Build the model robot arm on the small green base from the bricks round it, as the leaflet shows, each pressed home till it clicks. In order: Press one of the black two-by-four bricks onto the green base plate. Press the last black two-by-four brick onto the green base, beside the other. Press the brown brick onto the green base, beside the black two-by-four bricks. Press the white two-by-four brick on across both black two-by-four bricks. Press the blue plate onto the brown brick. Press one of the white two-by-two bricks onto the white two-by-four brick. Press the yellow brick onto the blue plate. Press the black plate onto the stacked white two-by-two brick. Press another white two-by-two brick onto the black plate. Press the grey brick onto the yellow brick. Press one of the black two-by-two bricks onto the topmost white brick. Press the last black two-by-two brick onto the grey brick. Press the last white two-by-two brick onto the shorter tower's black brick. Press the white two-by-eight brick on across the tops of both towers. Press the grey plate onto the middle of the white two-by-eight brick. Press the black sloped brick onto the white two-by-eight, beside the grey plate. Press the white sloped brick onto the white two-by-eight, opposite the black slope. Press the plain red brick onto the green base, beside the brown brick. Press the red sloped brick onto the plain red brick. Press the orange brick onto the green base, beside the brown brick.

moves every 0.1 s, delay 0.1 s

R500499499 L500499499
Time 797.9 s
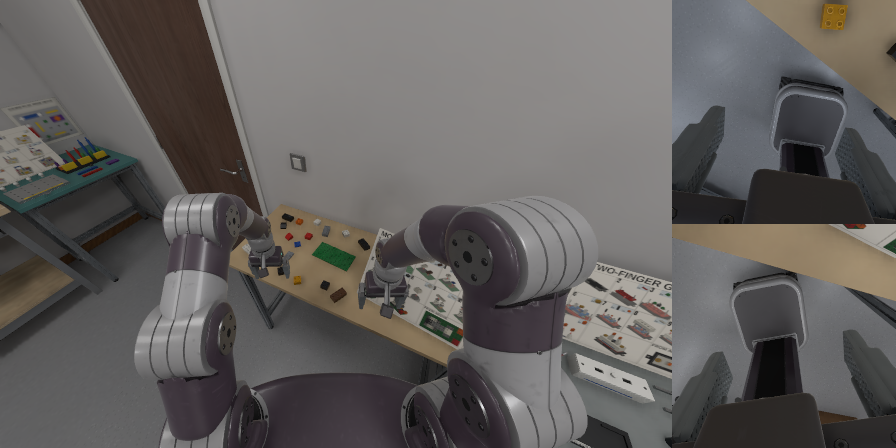C543 R530654331500600500600500502094e540543289 L443672366500600500600500501094e448563319

B501502497
B504506489
B508513478
B512519467
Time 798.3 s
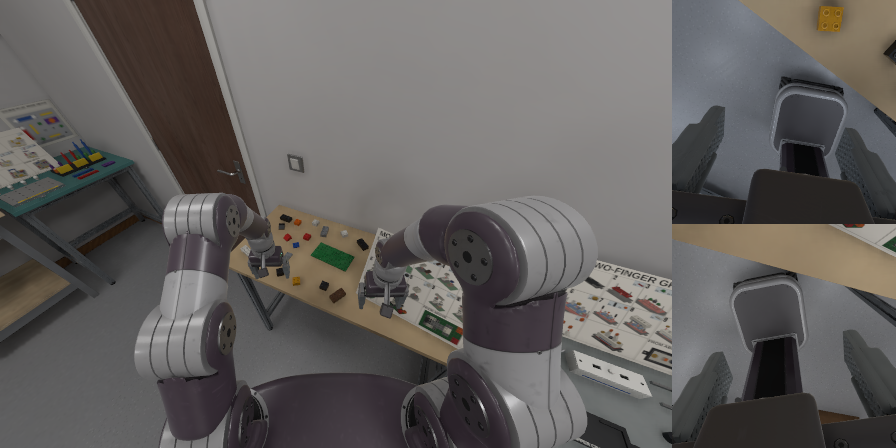C543 R529654332499600500600501502094e539543290 L442671367499600500600501501094e446563320

B516525457
B520530448
B523535439
B526539431
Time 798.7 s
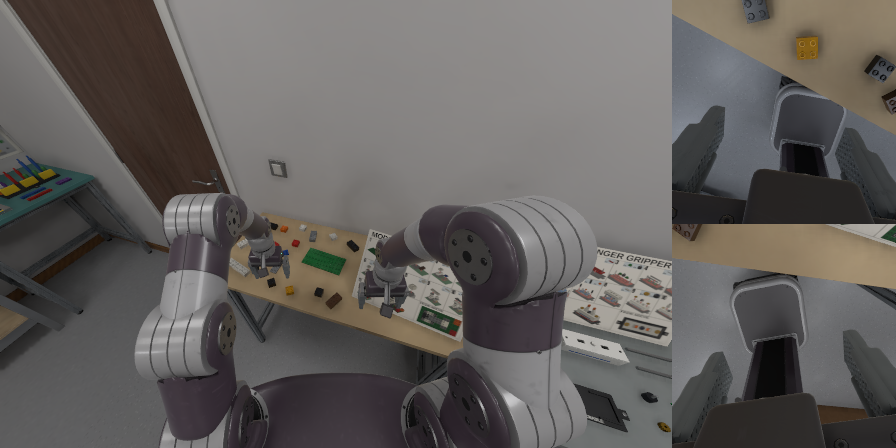C543 R530654332500600500600500502094e540543290 L443671367499600500600501501094e447563319

B529542426
B531544422
R500500500 B532545419
B532546418
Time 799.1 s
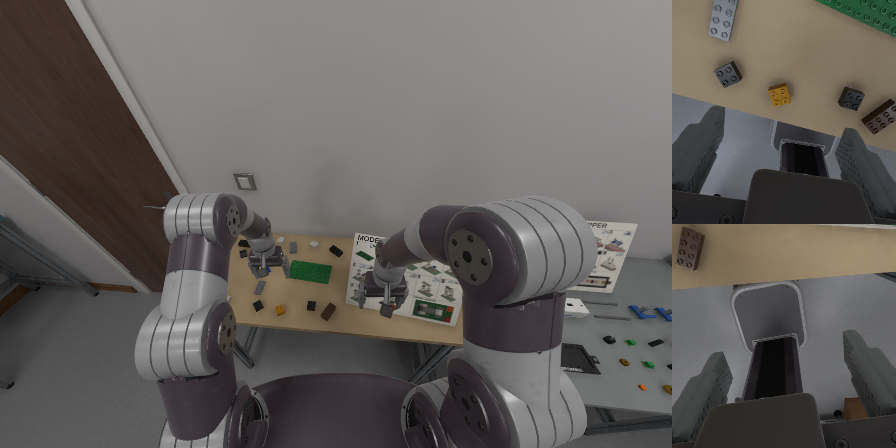C543 R530654332500600500600500502094e541543290 L443672366500600500600500501094e448563319

B531546418
B531545420
B529542426
B527540430
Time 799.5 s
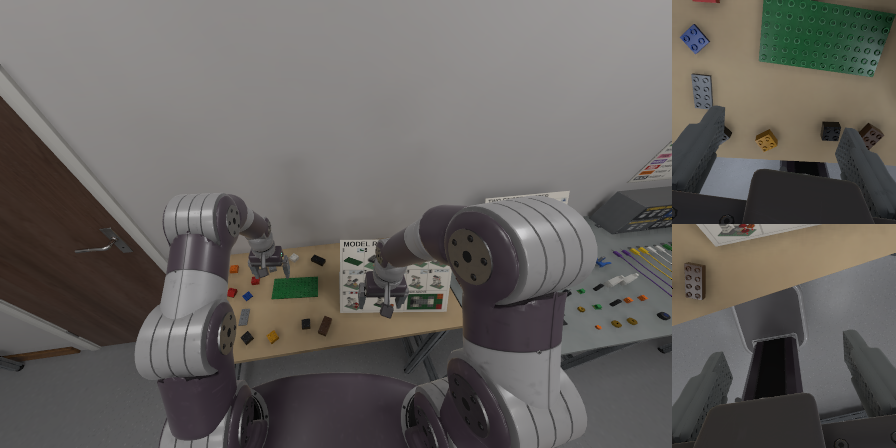C543 R530654332500600500600500502094e541543290 L443672366500600500600500501094e448563319

B524535438
B521531445
B517526455
B513520464
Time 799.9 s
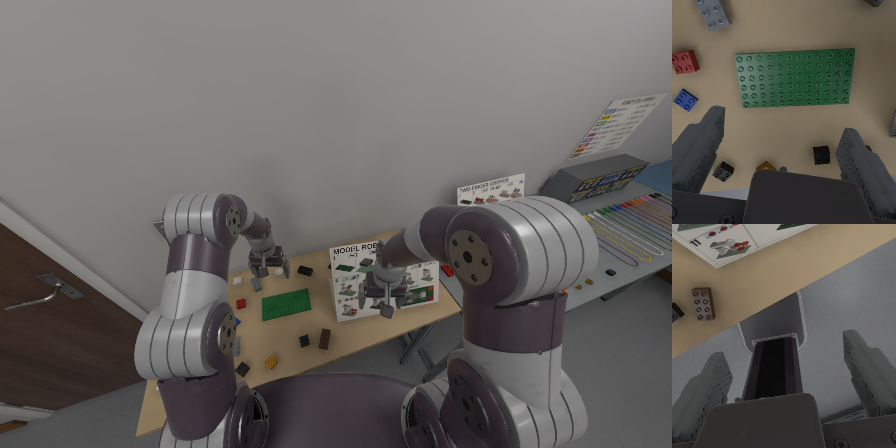C543 R530654331500600500600500502094e541542288 L443672366500600500600500501094e448563318

B509514475
B504508487
hold
hold
